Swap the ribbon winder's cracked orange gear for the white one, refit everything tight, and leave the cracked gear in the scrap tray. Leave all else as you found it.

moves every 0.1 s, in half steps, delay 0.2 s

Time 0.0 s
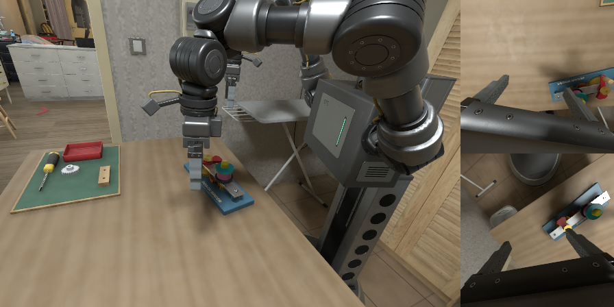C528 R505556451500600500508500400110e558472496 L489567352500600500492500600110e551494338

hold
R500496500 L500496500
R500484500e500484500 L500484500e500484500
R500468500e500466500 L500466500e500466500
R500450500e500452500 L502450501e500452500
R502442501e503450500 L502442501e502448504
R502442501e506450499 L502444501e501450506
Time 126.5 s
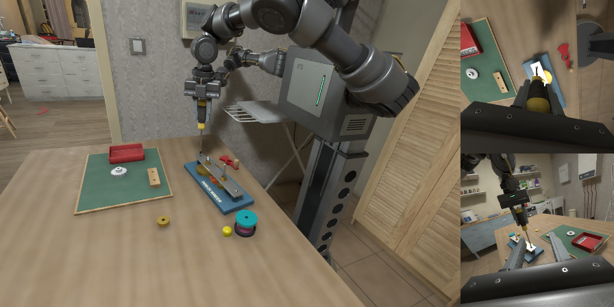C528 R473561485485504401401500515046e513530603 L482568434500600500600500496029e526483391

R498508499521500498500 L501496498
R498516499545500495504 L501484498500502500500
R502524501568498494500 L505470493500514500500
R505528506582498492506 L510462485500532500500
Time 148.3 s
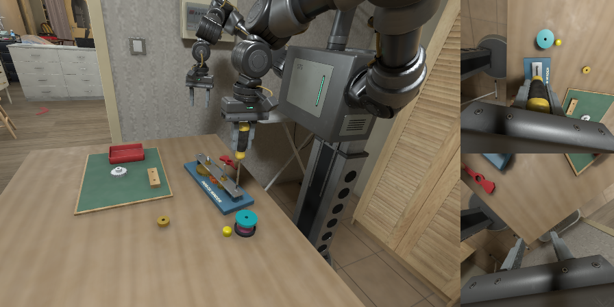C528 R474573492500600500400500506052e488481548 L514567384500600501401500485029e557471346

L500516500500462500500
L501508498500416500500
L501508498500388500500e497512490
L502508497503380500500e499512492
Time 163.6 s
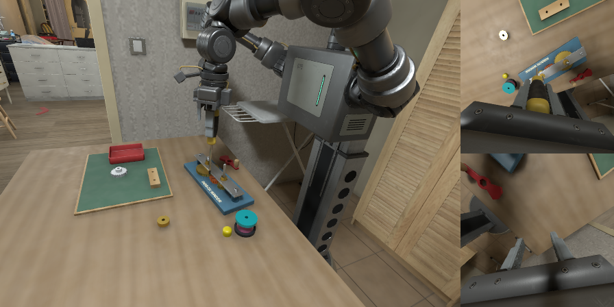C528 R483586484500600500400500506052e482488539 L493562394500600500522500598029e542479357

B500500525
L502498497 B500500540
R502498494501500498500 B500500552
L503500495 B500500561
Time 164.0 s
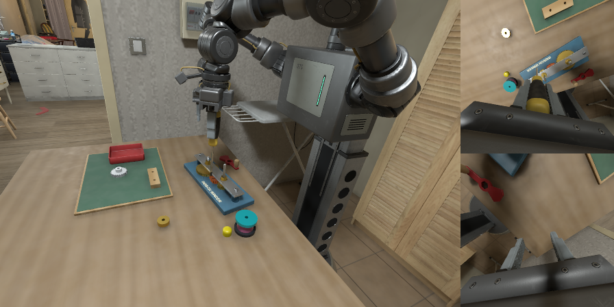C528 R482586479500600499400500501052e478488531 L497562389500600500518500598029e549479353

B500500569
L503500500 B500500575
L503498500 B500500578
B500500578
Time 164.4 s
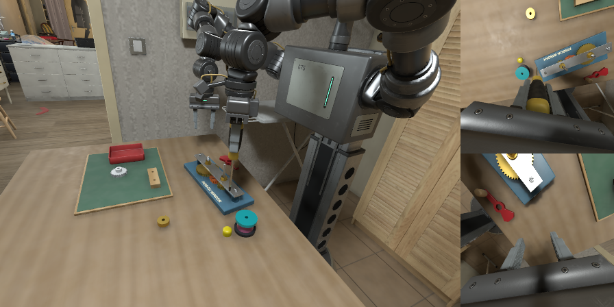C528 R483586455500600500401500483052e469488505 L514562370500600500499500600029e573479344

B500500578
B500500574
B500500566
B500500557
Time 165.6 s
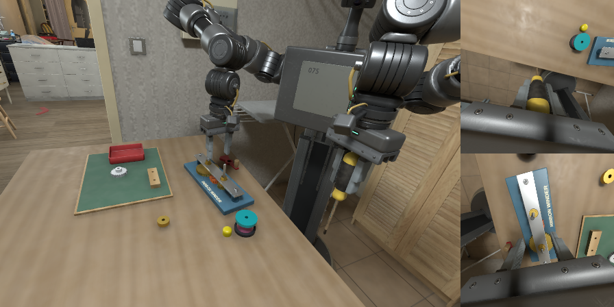C528 R498586408500600500417500445052e466488451 L561562342500600500459500591029e622479341

hold
hold
hold
hold
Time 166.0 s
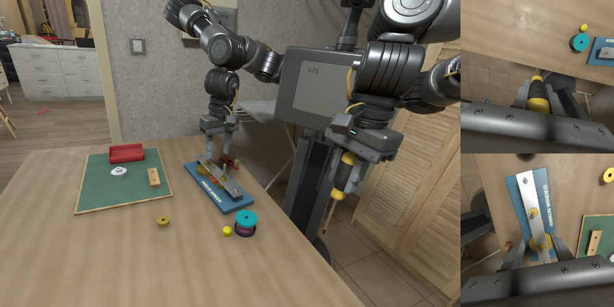C528 R499586408500600500417500445052e466488451 L561562342500600500459500591029e622479341

R500522503
R499546504
R498570506500502500500
R497576505
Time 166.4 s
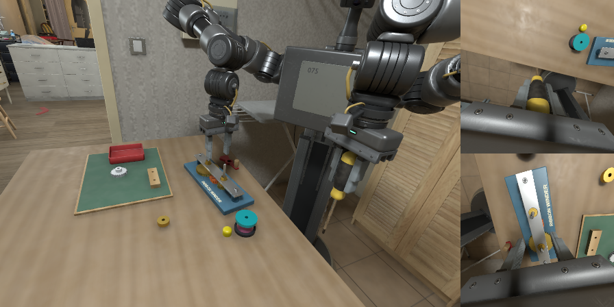C528 R498589408500600500417500445052e465491450 L561562342500600500459500591029e622479341

R498566506
R499544504
R502520501
hold
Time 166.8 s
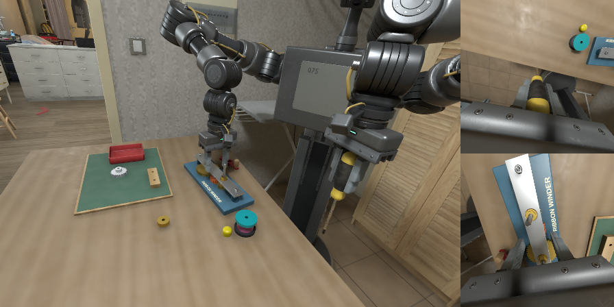C528 R498602409500600500416500446052e463500447 L561562342500600500459500591029e622479341

hold
R500500500500500500460
R500500500500500500460
R500500500500500500460
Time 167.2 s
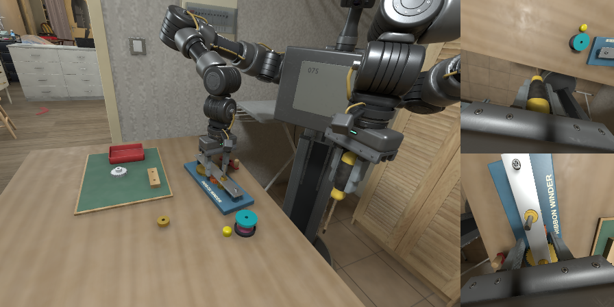C528 R498604409500600500416500446052e463501447 L561562342500600500459500591029e622479341

R502500501500500500460
R502500501500500500490
R502500501500500500490
R499500502500500500490
hold
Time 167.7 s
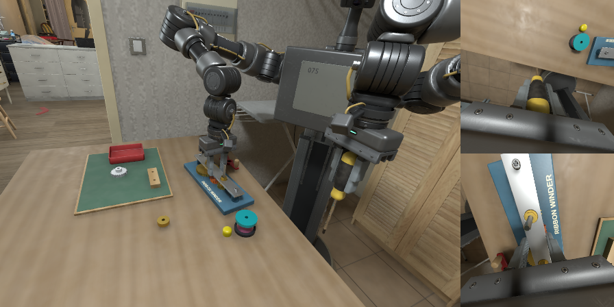C528 R498604409500600500416500446035e463501447 L561562342500600500459500591029e622479341

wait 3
R500494500
R500488500
R500484500
R500484500
R502486501
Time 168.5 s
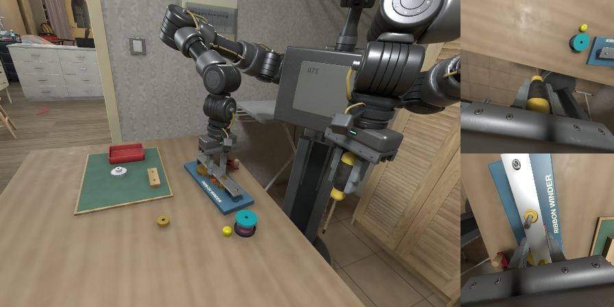C528 R498602409500600500416500446035e463500447 L561562342500600500459500591029e622479341

R503482500e506480502
R501470498
R501456498
R500444500
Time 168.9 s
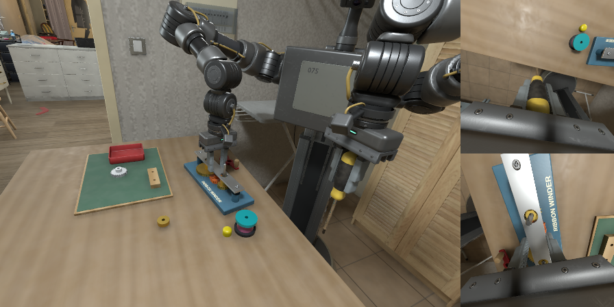C528 R498598409500600500416500445035e463496448 L561562342500600500459500591029e622479341

R500436500
R500434497
R497440490
R493466465
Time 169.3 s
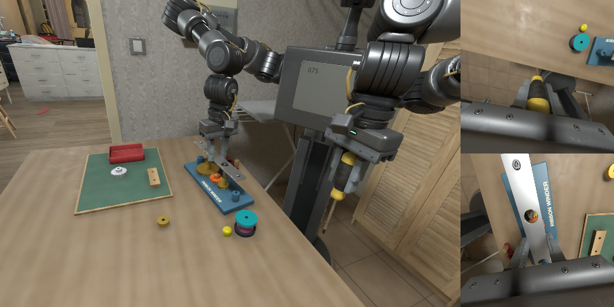C528 R498587409500600500416500446035e465489452 L561562342500600500459500591029e622479341

R486498436e522500462
R483534414e526522435
R478556401
R477566395
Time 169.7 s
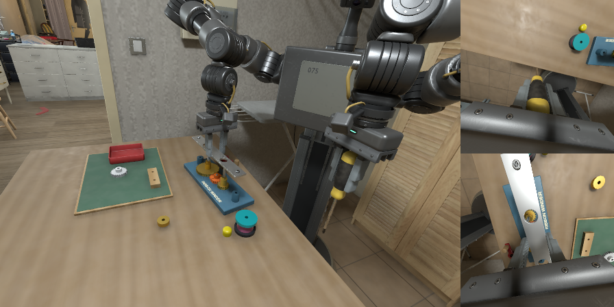C528 R496585399500600501416501446035e468488447 L561562342500600500459500591029e622479341

R477570395
R480568397
R480568400
R481564413
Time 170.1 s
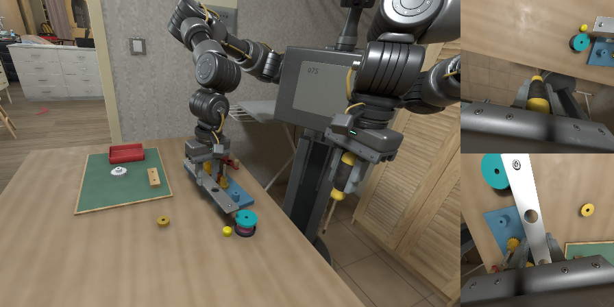C528 R492598378501600501416501446035e475499431 L561562342500600500459500591029e622479341

R485558431
R492548460e520554468
R496536485e505542486
R498526499
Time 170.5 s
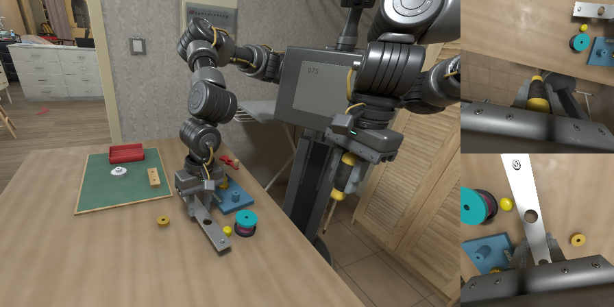C528 R489609364501600501416501446035e483511420 L561562342500600500459500591029e622479341

R499518502
R500516500
R500516500
hold
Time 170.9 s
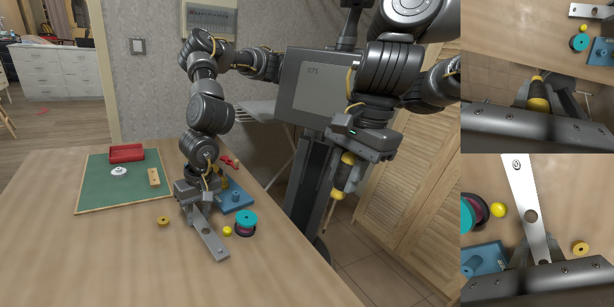C528 R489614364500600500416500446035e482515419 L561562342500600500459500591029e622479341

hold
hold
R502500501500500500519
hold
hold
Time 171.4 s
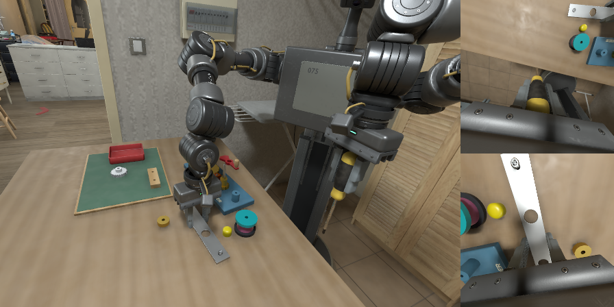C528 R488615364500600500416500446035e482516419 L561562342500600500459500591029e622479341

hold
R499500502
hold
hold
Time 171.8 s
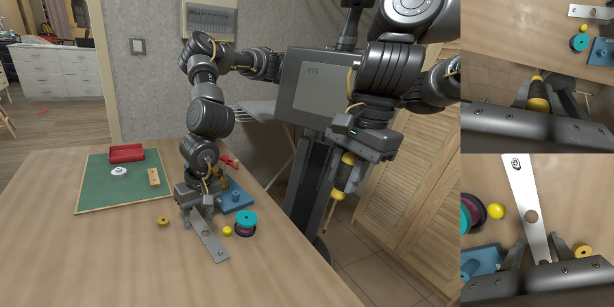C528 R489615364500600500416500446054e482516419 L561562342500600500459500591029e622479341

hold
R500480503
R503458507
R507430525
R514420546500500500491
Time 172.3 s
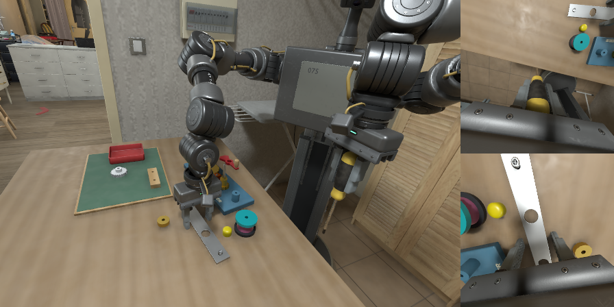C528 R489613364500600500416500446054e482514420 L561562342500600500459500591029e622479341

R516418570
R520426586500500500486
R522430594
R523430595
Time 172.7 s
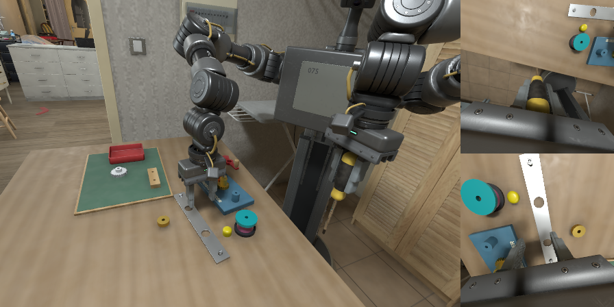C528 R491599374500600500416500446041e474502430 L561562342500600500459500591029e622479341

R523432595
R523434595
R523442592e480452569
R520456586503500500497
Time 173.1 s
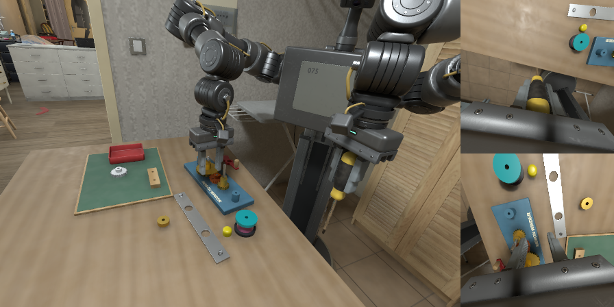C528 R495585392500600499416499446040e468492445 L561562342500600500459500591029e622479341

R515496562
R509536536
R504564515
R499572504
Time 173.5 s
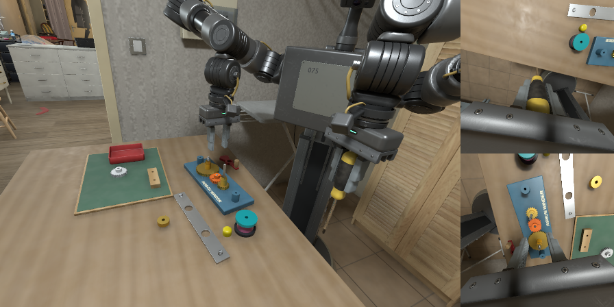C528 R499580407499600500416499445037e465489452 L561562342500600500459500591029e622479341

R500572500
R500568500
R502566501e495544479
R502564501e494540484
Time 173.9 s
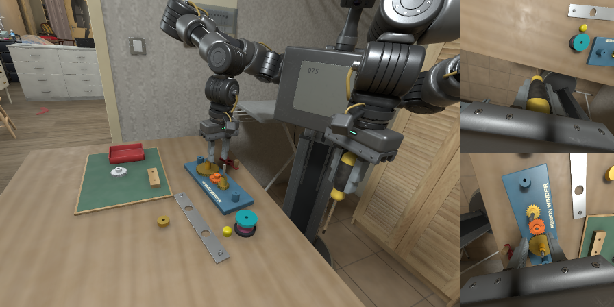C528 R499594408500600500416500446037e462499448 L561562342500600500459500591029e622479341

R500550500
R500536500
R500518500
hold
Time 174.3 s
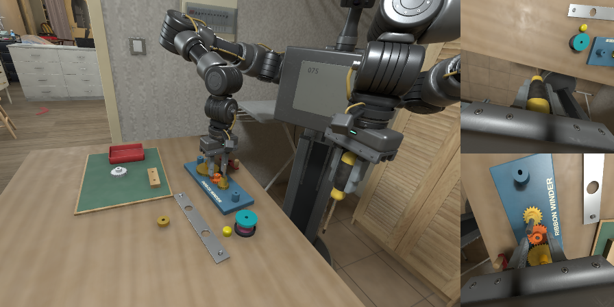C528 R499605408500600501416500446037e462506445 L561562342500600500459500591029e622479341

hold
R502498501500500500463
hold
hold
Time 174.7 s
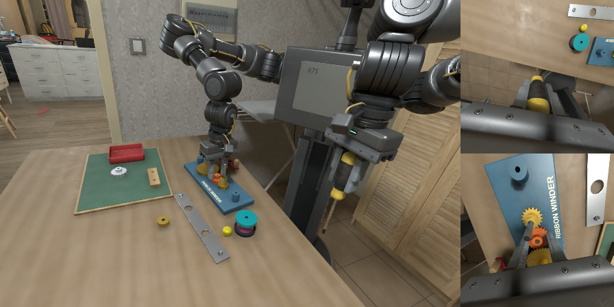C528 R499607408500600500416500446037e462506445 L561562342500600500459500591029e622479341

hold
hold
hold
hold
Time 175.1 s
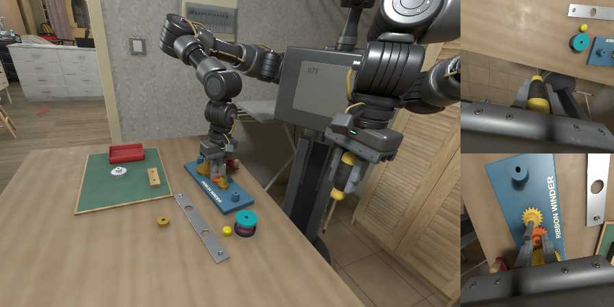C528 R499606408500600500416500446019e462506445 L561562342500600500459500591029e622479341

hold
R500494500
R500486500
R499468502
R493452503
R473440510
R445442522500502500500
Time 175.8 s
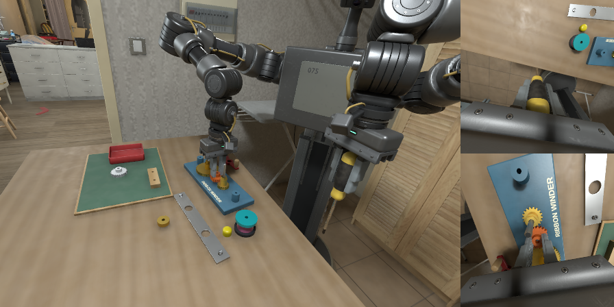C528 R499603408500600500416500446019e462503447 L561562342500600500459500591029e622479341

R414464535500506500500e470478584
R394488542500506500500e465496590
R384504545500506500500e466510589
R387506545500506500500e472516581
